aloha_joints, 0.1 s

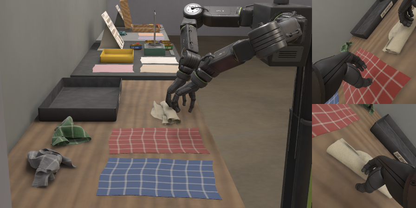R joints 94 22 -126 109 55 -58 101, 449 -49 47, -26 -1 -97, 97 3 -26, 35, tips 12 15 105, 17 63 105, 3 63 105, -11 64 102, -23 65 92. L joints 94 63 -122 128 34 -49 74, 449 201 101, 0 0 -100, -96 26 0, 30, tips 13 -18 105, 17 -61 105, 3 -60 105, -11 -61 102, -23 -62 91. Torso joints 807. Base. Camera 617 1782 570, -4 -96 -27, -100 3 1
[1.635, 1.102, -2.125, 2.234, 0.591, -0.863, 1.292, 0.37, 0.013, -0.018, 0.105, 0.017, -0.061, 0.105, 0.003, -0.060, 0.105, -0.011, -0.061, 0.102, -0.023, -0.062, 0.091, 1.632, 0.385, -2.193, 1.902, 0.954, -1.014, 1.765, 0.44, 0.012, 0.015, 0.105, 0.017, 0.063, 0.105, 0.003, 0.063, 0.105, -0.011, 0.064, 0.102, -0.023, 0.065, 0.092, 0.807, 0.000, 0.000, 0.000]

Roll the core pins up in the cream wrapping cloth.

[1.635, 1.102, -2.125, 2.234, 0.591, -0.863, 1.292, 0.36, 0.013, -0.018, 0.104, 0.017, -0.061, 0.105, 0.003, -0.060, 0.105, -0.011, -0.061, 0.102, -0.023, -0.061, 0.091, 1.623, 0.383, -2.195, 1.894, 0.947, -1.010, 1.765, 0.44, 0.012, 0.016, 0.104, 0.017, 0.062, 0.105, 0.003, 0.064, 0.105, -0.011, 0.063, 0.102, -0.023, 0.065, 0.092, 0.807, 0.000, 0.000, 0.000]
